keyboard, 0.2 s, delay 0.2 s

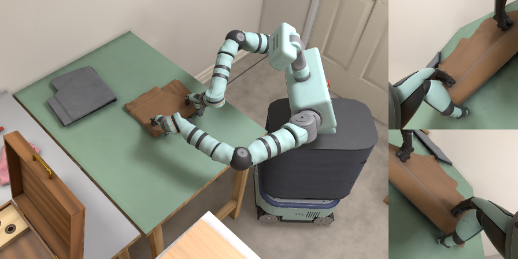R 7 1372 1229, -11 99 12, -66 -16 73, 57, tips 13 4 105, 18 74 105, 4 74 105. L -131 1375 1108, -11 99 12, 66 16 -73, 58, tips 12 -4 104, 17 -74 105, 3 -75 105. Base. Camera 1392, 1 78 63, 100 -1 0

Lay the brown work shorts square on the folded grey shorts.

R> f1 L> x1
